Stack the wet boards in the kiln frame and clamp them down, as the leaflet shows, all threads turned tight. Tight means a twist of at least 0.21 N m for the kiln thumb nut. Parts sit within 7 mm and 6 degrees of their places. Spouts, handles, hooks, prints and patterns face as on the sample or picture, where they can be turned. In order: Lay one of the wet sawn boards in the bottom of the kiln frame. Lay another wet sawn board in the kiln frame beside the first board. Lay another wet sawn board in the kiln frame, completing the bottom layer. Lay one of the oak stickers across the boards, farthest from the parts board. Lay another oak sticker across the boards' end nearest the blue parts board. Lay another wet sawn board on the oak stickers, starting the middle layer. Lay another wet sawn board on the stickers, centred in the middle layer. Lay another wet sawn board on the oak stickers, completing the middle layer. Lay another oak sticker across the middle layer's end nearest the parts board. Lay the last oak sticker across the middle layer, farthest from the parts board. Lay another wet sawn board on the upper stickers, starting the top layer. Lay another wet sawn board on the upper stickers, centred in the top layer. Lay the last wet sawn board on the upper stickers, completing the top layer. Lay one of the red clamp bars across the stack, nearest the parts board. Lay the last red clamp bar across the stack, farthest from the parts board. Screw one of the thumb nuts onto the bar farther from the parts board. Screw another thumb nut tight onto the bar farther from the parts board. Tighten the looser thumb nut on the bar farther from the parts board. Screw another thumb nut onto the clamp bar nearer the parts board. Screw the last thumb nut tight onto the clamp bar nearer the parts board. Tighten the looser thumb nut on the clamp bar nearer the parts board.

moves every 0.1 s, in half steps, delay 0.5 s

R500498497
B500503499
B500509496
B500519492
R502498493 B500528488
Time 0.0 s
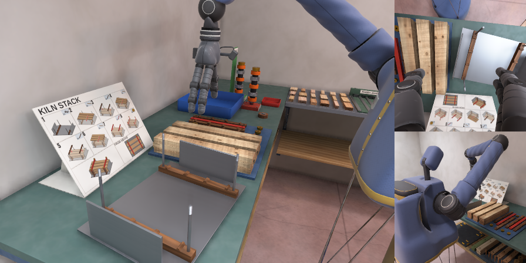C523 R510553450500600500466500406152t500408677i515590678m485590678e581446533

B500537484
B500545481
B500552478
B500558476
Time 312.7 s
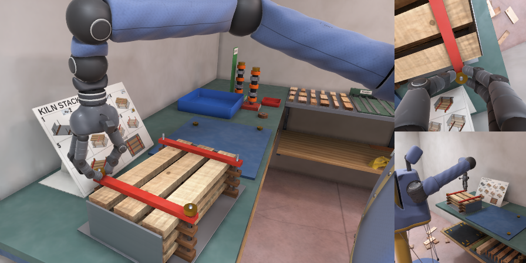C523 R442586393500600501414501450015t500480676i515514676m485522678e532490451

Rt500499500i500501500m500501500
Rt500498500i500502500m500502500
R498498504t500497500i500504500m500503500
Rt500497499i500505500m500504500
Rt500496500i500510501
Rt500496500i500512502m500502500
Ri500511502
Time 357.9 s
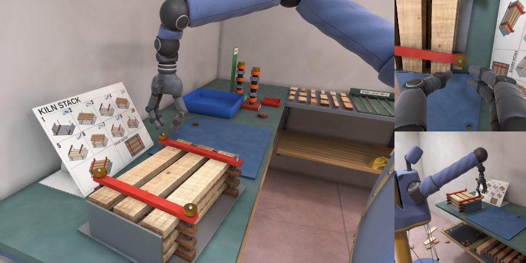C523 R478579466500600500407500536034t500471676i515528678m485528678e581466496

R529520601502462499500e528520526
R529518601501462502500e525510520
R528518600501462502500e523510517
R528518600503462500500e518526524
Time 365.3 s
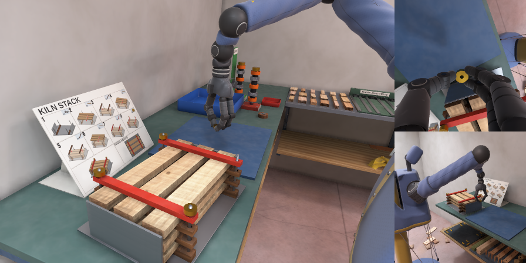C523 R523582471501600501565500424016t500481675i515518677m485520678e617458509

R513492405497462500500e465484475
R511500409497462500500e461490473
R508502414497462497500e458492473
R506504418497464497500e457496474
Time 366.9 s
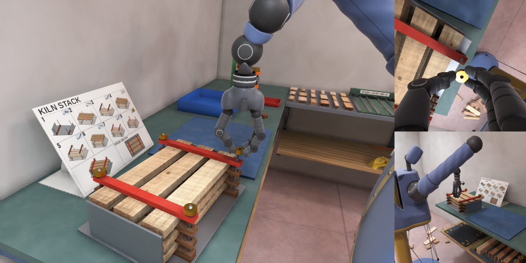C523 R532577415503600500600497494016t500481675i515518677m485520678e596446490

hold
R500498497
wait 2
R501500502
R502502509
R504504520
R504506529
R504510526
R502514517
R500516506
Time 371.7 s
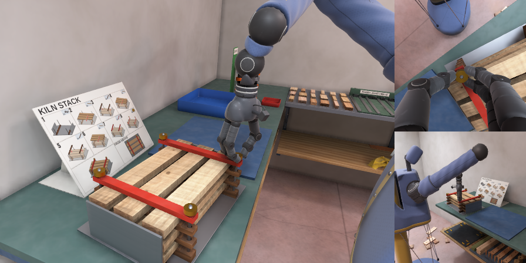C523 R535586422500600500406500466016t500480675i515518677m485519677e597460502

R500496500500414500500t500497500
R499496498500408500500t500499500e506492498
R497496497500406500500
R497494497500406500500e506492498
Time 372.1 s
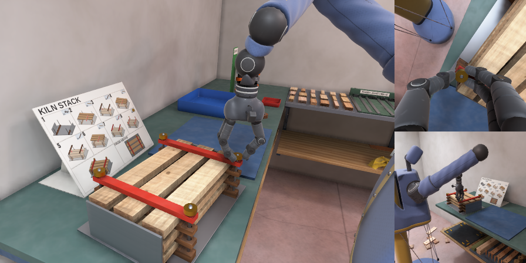C523 R534586422500600500400500490020t500478676i515520677m485521677e597460502

R499496498500404500500t500499500i500501500
R499498498500406500500t500498500m500501500e503494497
R499500498500406500500i500502500
R499498496500404500500e503492497
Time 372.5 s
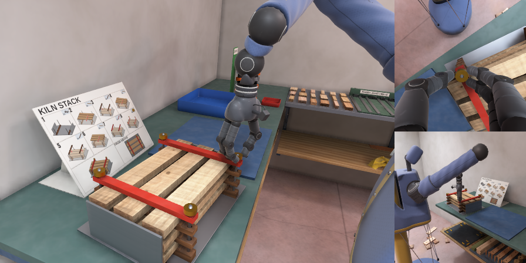C523 R534586423500600500425500434026t500475676i515524677m485524678e598458501

R499498496500404500500t500499501i500501501
R499496496501406502500e503492495
R499498496500406500500
R499498496500404500500e503492497
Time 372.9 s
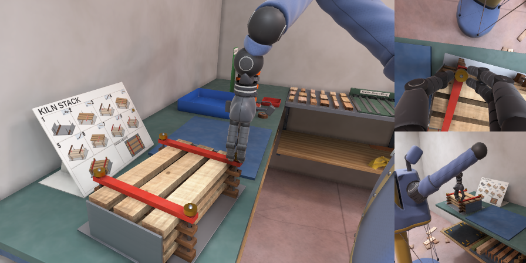C523 R534585423500600500486500401028t500474676i515524677m485525678e598456500

R499498496500402500500
R499496496500402500500e505490496
R499498496500400500500
R500498494498402501500e505492496
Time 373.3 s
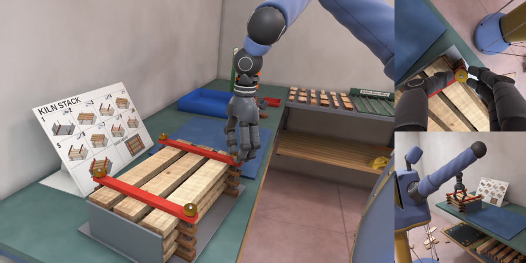C523 R533585423500600501554500416030t500473677i515526678m485525678e598454498

R500498494498402501500
R502498496500402500500e503492495
R502498496500400500500
R500496494500400500500e503492495
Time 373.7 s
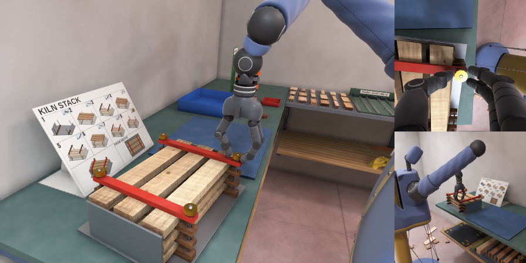C523 R533585422501600500596500473030t500473677i515526678m485525678e598452496

R502498496500400500500
R502498496500402500500e505490496
R503498497500402500500
R503498497500402500500e506490498
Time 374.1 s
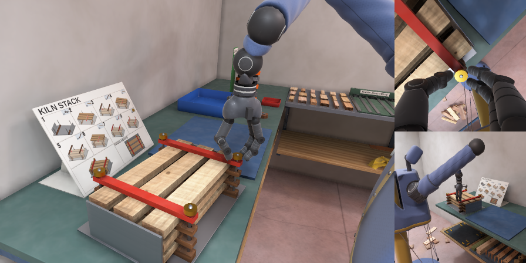C523 R533585422501600500589499545030t500473677i515526678m485525678e598450494

R502498496498404501500
R502498496498406501500e507492496
R503498497500406500500
R503498497500406500500t500503500i500497500m500499501
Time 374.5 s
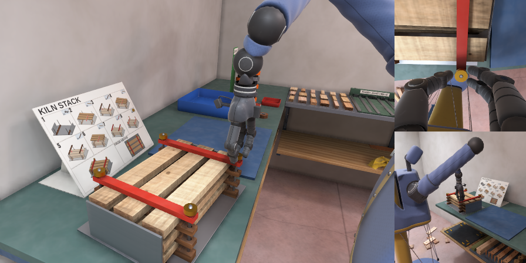C523 R534585422501600500536499593030t500473677i515526678m485525678e598447492

R502498499500416500500t500506500i500494500m500491501e504496499
R502498499500432500500
R503496497500458500500t500506500i500494500m500494500
Rt500502499i500498499m500498499
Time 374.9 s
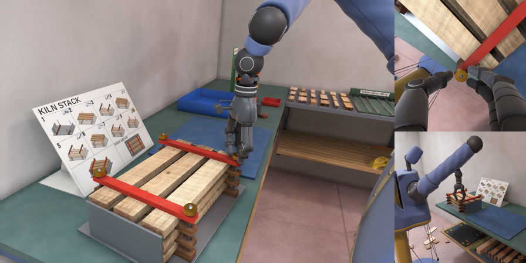C523 R534585422500600500466500594030t500473677i515526678m485525678e599445491

Rt500510496i500492497m500492497
Rt500515493i500487494m500487494
Ri500487495m500487495
R499496496501516502500t500515494i500487495
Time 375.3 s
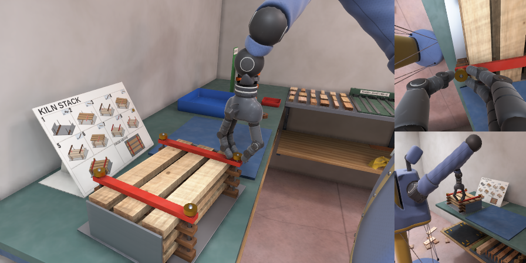C523 R534585422500600500421500561020t500478677i515521679m485520679e600444490

R500496494501540502500i500487496
R500496494500564500500e500506506
R499496496500582500500t500516494i500486495m500486495
R498496494500592500500t500518492i500484494m500484494e499510508
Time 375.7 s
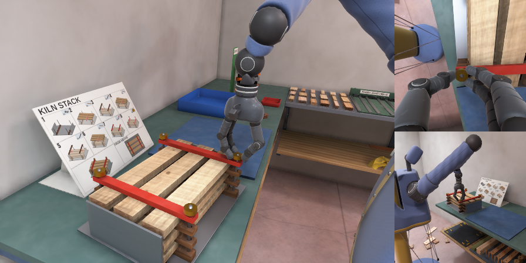C523 R535585422501600500419500558016t500480676i515520678m485518678e600444490

R496496495500594500500t500521491i500482493m500483493
R497496497500596500500t500520491
R497496497500596500500e499512511
R497496497500598500500
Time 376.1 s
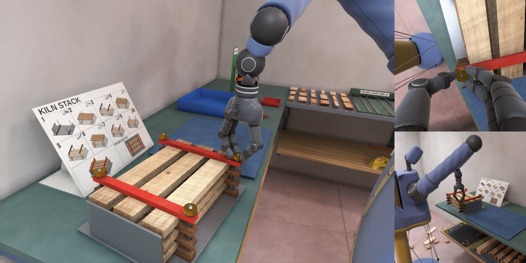C523 R534585422500600500444500583016t500480676i515520678m485518678e599445491

R496496498502600499500e498512510
R497496500500600500500
R497496500500598500500e502512509
R497496500500598500500
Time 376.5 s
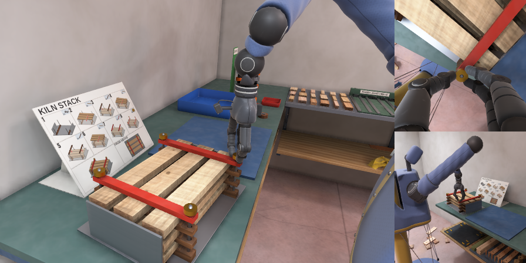C523 R534585421500600500511500599015t500480676i515519678m485518678e598447493

R497496500502600499500e499512511
R498496501502600499500
R498496501500598500500e503510510
R501496502501598502500
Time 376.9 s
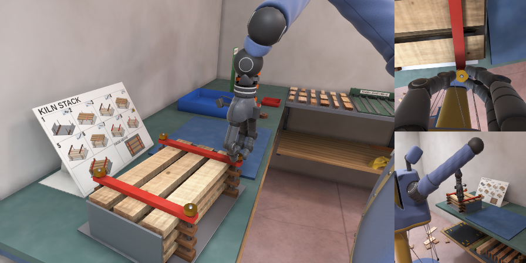C523 R533585421500600500575500566015t500480676i515519678m485518678e598450494

R501496502503598500500
R501496502502600499500e503514513
R501496502500600500500
R503496500500598500500e508510512
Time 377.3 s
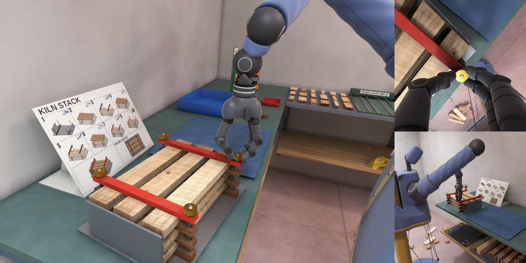C523 R533586422501600500600499499015t500481676i515519678m485518678e598452496

R503496500500596500500
R504496499502594499500e503510510
R504496499502594499500
R504496499500594500500e505510509
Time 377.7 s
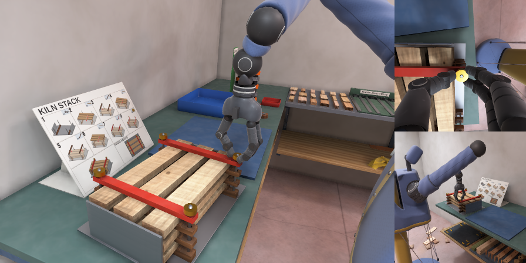C523 R533586422500600500573500432015t500481676i515519678m485518678e598455498

R504496499500594500500
R505496496502594499500e501510507
R505496496502594499500
R505496496500596500500e502510506
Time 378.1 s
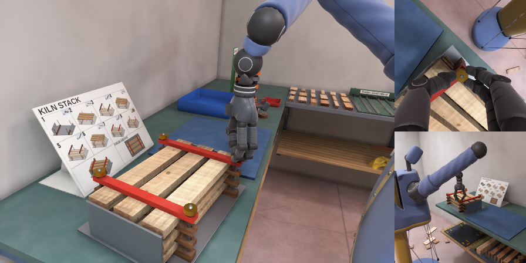C523 R533586423500600500511500401015t500481676i515519678m485518678e598457500

R503496495500596500500
R503496495500594500500e500510506
R503496495502586499500t500511496i500490497m500490497
R503496495502572499500t500501500i500499500m500499500
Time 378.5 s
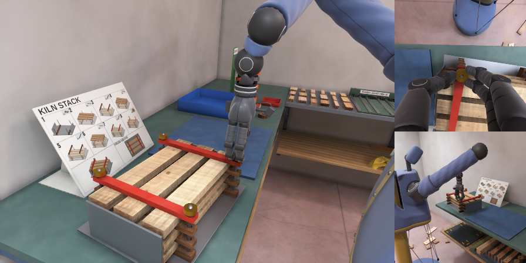C523 R534586423500600500444500417015t500481676i515519678m485518678e598459501

R502496496500540500500t500499500i500501500m500501500
R500498497500492500500t500498500i500502500m500502500e504500502
R500498497500450500500t500497499i500503499m500503499e503494497
R499498498500422500500t500495500i500505500m500506500
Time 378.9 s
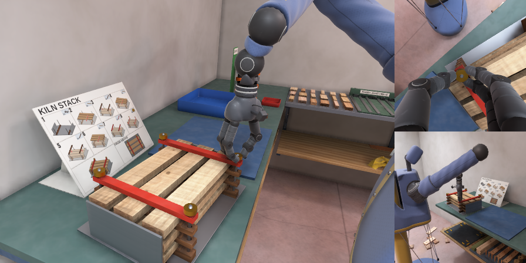C523 R534586422500600500404500472015t500481676i515519678m485518678e597460502

R499498498500410500500t500494500m500507500e504496499
R499498498500406500500t500496501m500506500
R497496497500404500500i500501500m500502500e505494496
R497498497500406500500
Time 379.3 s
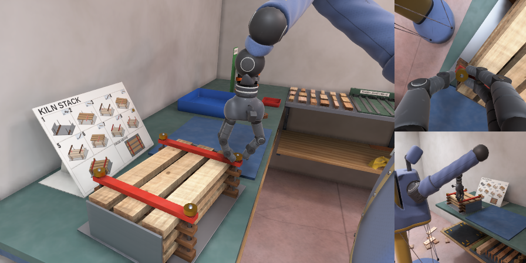C523 R535585422500600500401500487020t500478676i515522678m485520678e597460502

R499498498501406502500m500499500e503492497
R499498498501406502500m500499500
R499498496500406500500e503492497
R499498496500404500500
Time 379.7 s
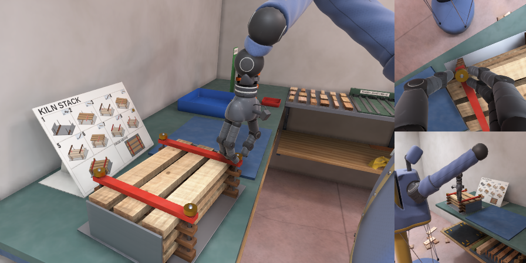C523 R534585423501600500430500429031t500473676i515526678m485527678e598458501

R497496497500404500500e505492496
R499498496500406500500
R499498496500406500500e502494496
R499498496500406500500
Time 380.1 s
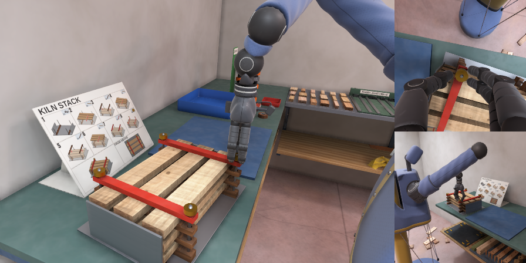C523 R534585423500600500493500400031t500472677i515526678m485527678e598456499

R499496496500404500500e505492496
R499498496500404500500
R500498494500402500500e505490496
R500498494500400500500
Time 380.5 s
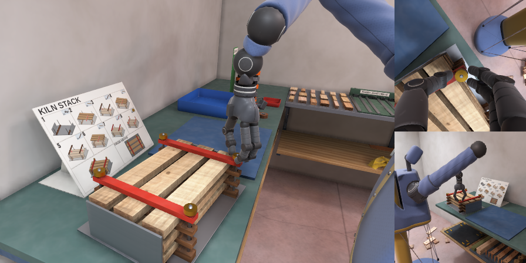C523 R533586422500600500560500420031t500472677i515526678m485526678e598454498

R502496496500402500500e505490496
R502498496500402500500
R502498496498400501500e505492496
R500498494498400501500
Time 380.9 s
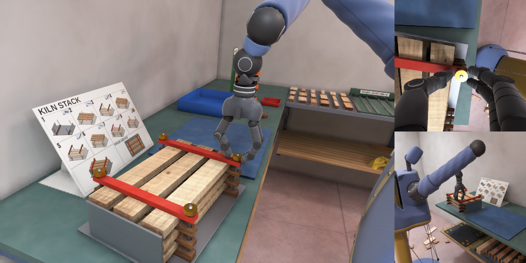C523 R533586422501600500598500478031t500472677i515526678m485526678e598452496

R502496496500402500500
R503498497500402500500e505492493
R503498497500400500500
R503498495500402500500
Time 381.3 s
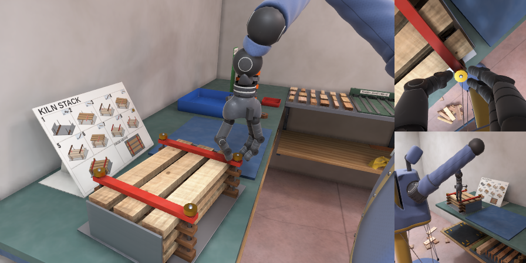C523 R533586422501600500587499550031t500472677i515526678m485526678e598449494

R502498496500404500500e504494499
R502498499500406500500
R503498497500406500500e507490496
R503498497498408501500t500505500i500495500m500496500
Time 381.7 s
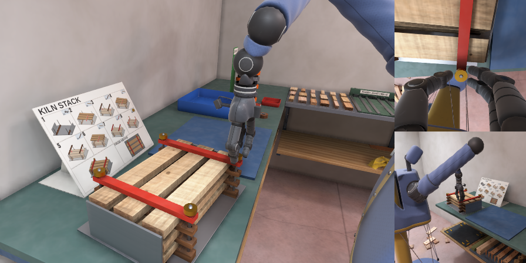C523 R534585422501600500531500595031t500472677i515526678m485526678e598447493

R502496499500420500500t500506500m500490500
R502496499500438500500i500495500m500495500e503494497
R500498497500466500500t500506500i500495500m500495500
Rt500502500i500494500m500499500
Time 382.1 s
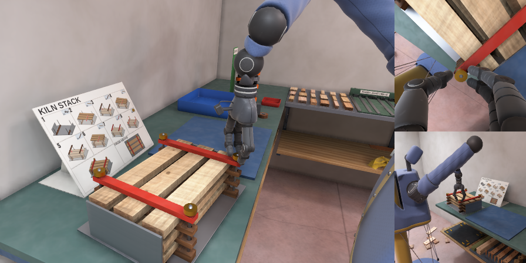C523 R534585422501600501461500592031t500472677i515526678m485526678e599445491

Rt500504498i500497499m500496499
Rt500512495i500491496m500490496
R502498496500504500500t500516493i500489495m500487495
R502498496500524500500
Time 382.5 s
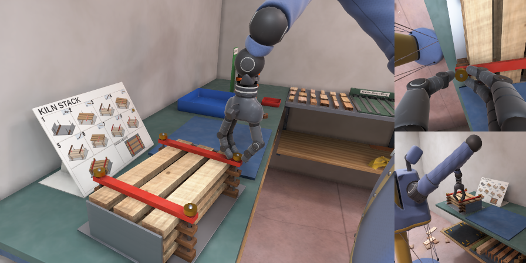C523 R534585422500600500420500559021t500477677i515522678m485520678e600443490

R500498494500548500500t500515494i500489496
R500496494500570500500m500488496e500508506
R499496496500586500500t500516493i500487495m500486495
R498498494502594499500t500519492i500485494m500485494
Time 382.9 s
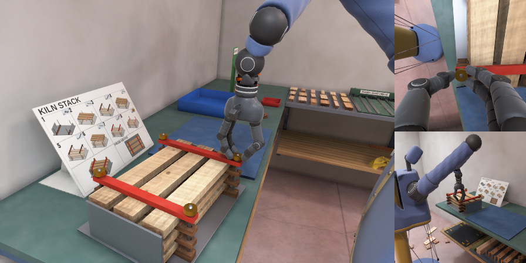C523 R534585422500600500419500558017t500479676i515520678m485519678e600444490

R499498496502594499500t500521491i500484494m500483494e497512508
R497496497500596500500
R497496497500598500500i500484494e502512511
R497498497500598500500
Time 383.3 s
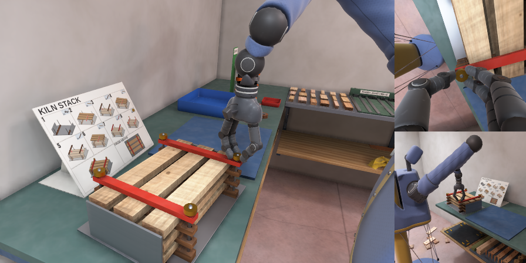C523 R534586421500600500448500585016t500480676i515520678m485518678e599445491

R497498497501598502500e498512510
R497496500500598500500
R497498500500600500500e502514511
R498498501500600500500
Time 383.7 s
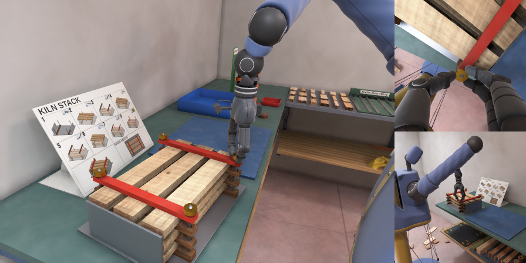C523 R534586421500600500516500599015t500480676i515519678m485518678e598447493

R498496501502600499500e501512510
R498498501502600499500
R500498500501600502500e502512511
R501496502501598502500
